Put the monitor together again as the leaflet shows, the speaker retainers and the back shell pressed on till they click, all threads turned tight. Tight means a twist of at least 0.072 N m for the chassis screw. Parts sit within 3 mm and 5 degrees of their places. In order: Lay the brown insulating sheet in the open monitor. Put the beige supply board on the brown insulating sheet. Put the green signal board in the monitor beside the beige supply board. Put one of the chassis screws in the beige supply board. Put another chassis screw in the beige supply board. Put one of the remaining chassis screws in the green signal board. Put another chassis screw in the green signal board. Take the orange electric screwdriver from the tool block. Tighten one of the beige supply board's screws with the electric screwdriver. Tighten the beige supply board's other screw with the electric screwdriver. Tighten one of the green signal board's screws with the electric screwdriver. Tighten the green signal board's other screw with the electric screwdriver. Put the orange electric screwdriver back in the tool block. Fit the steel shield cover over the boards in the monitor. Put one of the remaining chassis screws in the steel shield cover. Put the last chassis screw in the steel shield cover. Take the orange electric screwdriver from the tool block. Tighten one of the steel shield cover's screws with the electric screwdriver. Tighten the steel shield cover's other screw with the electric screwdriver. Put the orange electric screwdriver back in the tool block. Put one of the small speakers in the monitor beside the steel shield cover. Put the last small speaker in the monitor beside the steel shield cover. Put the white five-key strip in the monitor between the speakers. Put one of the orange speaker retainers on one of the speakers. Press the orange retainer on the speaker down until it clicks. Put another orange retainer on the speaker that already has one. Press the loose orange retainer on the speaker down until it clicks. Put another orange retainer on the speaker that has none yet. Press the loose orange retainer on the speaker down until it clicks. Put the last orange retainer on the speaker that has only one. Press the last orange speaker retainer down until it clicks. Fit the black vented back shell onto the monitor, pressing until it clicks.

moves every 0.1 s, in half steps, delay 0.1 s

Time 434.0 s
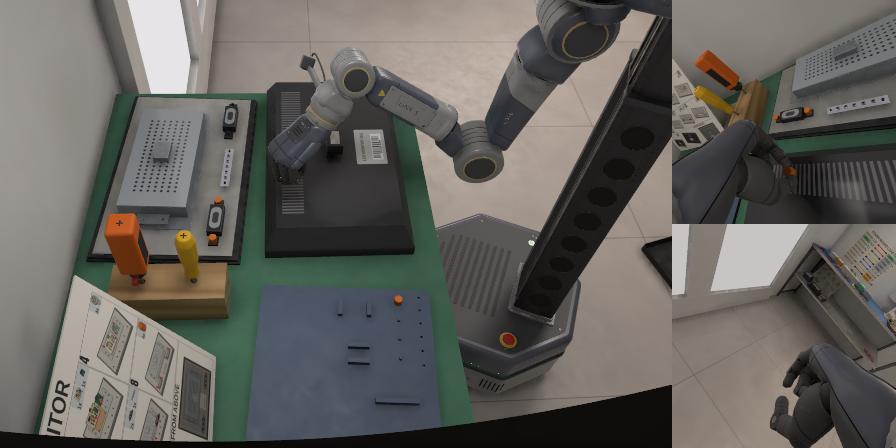C553 R573718686500600500458500591005t518533606i518561608m507543574r490540566l478539560e615686594 L489714440501600500587500549002t515466625i516442625m506456569r490459562l478460556e578705448

L433500585502528501500
L433502583500530500500
L435508584499530502500
L435516584501530502500
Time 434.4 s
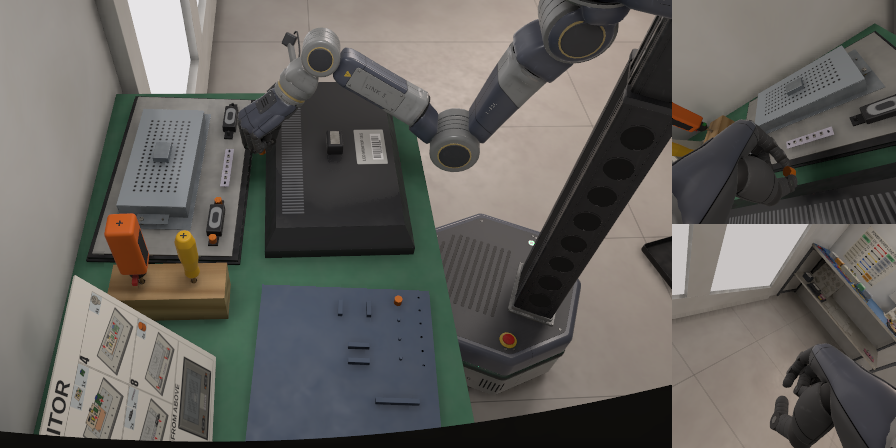C553 R573718686500600500458500591005t518533606i518561608m507543574r490540566l478539560e615686594 L474714459501600499596500529002t515466625i516442625m506456569r490459562l478460556e567701451

L436522582502528501500
L440528575501528502500
L446532568501526502500
L459528549501518502500
